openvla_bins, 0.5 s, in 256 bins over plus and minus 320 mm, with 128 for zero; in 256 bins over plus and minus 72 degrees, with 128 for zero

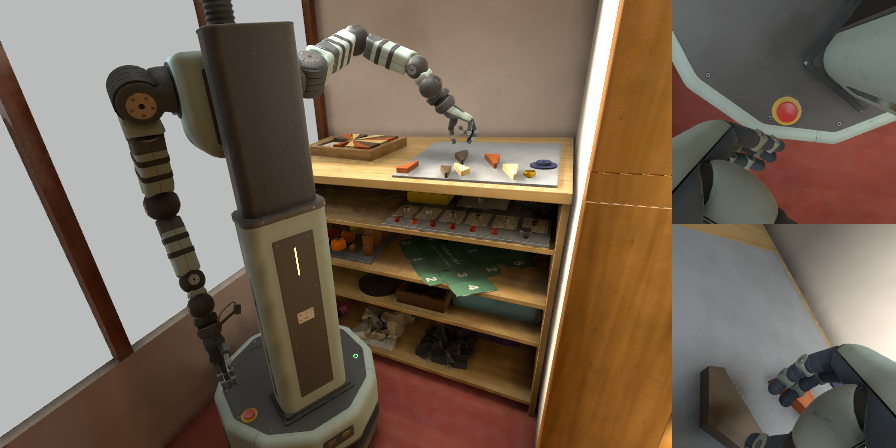R 411 -275 1183, 12 91 40, 97 -2 -24, 33, tips 12 16 105, 20 62 106, 5 62 106, -8 34 55. L -279 400 963, 52 62 -58, 11 -73 -68, 81, tips 13 10 103, 18 -89 104, 3 -90 105, -11 -90 102. Base. Camera 1144, -10 -91 -40

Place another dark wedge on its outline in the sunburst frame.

130 142 134 128 133 130 125 128 127 128 128 129 128 128 129 128 128 128 128 128 128 128 128 128 128 255 128 128 128 128 128 128 128 128 128 128 128 128 128 128 128
